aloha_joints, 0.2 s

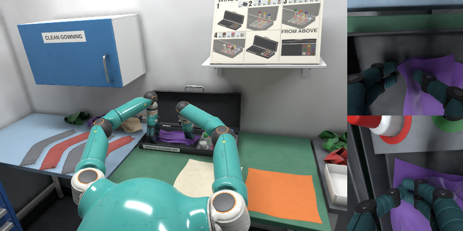R joints 135 23 -81 47 78 -77 -124, 732 52 22, 47 1 -88, -88 1 -47, 0, tips 0 -4 144, 12 3 146, -12 2 146. L joints 127 58 -74 59 -83 102 27, 657 237 24, -4 0 -100, 100 -8 -4, 24, tips 0 21 145, 12 -20 146, -12 -20 147. Torso joints 262. Base. Camera -415 -303 698, 85 33 -42, 33 -94 -8
[2.215, 1.005, -1.290, 1.037, -1.452, 1.777, 0.468, 0.19, 0.000, 0.021, 0.145, 0.012, -0.020, 0.146, -0.012, -0.020, 0.147, 2.357, 0.408, -1.417, 0.824, 1.361, -1.341, -2.170, 0.00, 0.000, -0.004, 0.144, 0.012, 0.003, 0.146, -0.012, 0.002, 0.146, 0.262, 0.000, 0.000, 0.000]

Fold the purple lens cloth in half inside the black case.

[2.211, 1.006, -1.291, 1.042, -1.450, 1.778, 0.472, 0.15, 0.000, 0.017, 0.144, 0.012, -0.017, 0.145, -0.012, -0.016, 0.146, 2.357, 0.406, -1.417, 0.820, 1.361, -1.341, -2.171, 0.00, 0.000, 0.003, 0.141, 0.012, -0.002, 0.143, -0.012, -0.004, 0.144, 0.262, 0.000, 0.000, 0.000]
